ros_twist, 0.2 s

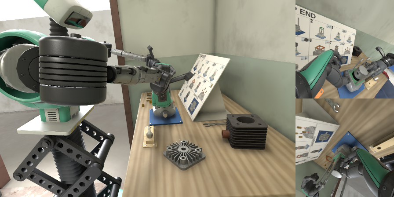R 423 68 129, -2 100 -6, 10 -6 -99, 5, tips 15 36 125, 24 54 126, 6 58 126, -10 41 64, -21 39 58. L 444 228 173, -14 -87 -47, -99 16 -1, 13, tips 17 -27 106, 17 -67 108, 6 -44 74, -10 -40 66, -22 -39 59. Base. Camera 387 -666 347, -5 95 -30, 100 2 -9

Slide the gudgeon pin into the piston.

right_twist: {linear: {x: 0.004, y: -0.006, z: -0.002}, angular: {x: 0.00, y: 0.00, z: 0.00}}
right_gripper: {position: 0.003}
right_thumb: {thumb_x: 0.000, thumb_y: 0.000, thumb_z: 0.000}
right_index: {index_x: 0.000, index_y: 0.000, index_z: 0.000}
right_middle: {middle_x: 0.000, middle_y: 0.000, middle_z: 0.000}
right_ring: {ring_x: 0.000, ring_y: 0.000, ring_z: 0.000}
right_little: {little_x: 0.000, little_y: 0.000, little_z: 0.000}
left_twist: {linear: {x: 0.000, y: 0.000, z: 0.000}, angular: {x: 0.00, y: 0.00, z: 0.00}}
left_gripper: {position: 0.013}
left_thumb: {thumb_x: 0.000, thumb_y: 0.000, thumb_z: 0.000}
left_index: {index_x: 0.000, index_y: 0.000, index_z: 0.000}
left_middle: {middle_x: 0.000, middle_y: 0.000, middle_z: 0.000}
left_ring: {ring_x: 0.000, ring_y: 0.000, ring_z: 0.000}
left_little: {little_x: 0.000, little_y: 0.000, little_z: 0.000}
cmd_vel: {linear: {x: 0.000, y: 0.000}, angular: {z: 0.00}}
